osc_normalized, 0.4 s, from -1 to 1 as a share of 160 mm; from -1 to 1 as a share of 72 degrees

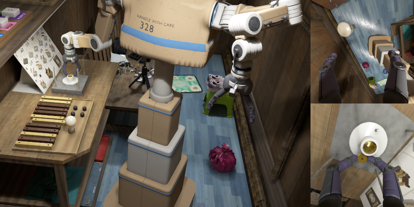R -87 -621 65, 0 0 -100, 70 -71 0, 23, tips 0 -20 145, 0 19 146. L 400 393 467, 0 0 -100, 0 -100 0, 126, tips 0 75 146, 0 -74 147. Base. Camera 1339 476 1113, -77 -29 -57, -40 91 7

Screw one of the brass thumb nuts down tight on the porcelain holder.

[0.002, -0.002, 0.001, 0.000, 0.004, -0.143, 0.96, 0.000, 0.147, -0.068, 0.000, -0.205, -0.112, -0.001, -0.002, 0.001, 0.000, 0.000, 0.000, -1.00, 0.000, 0.000, 0.000, 0.000, 0.000, 0.000, 0.000, 0.000, 0.000]
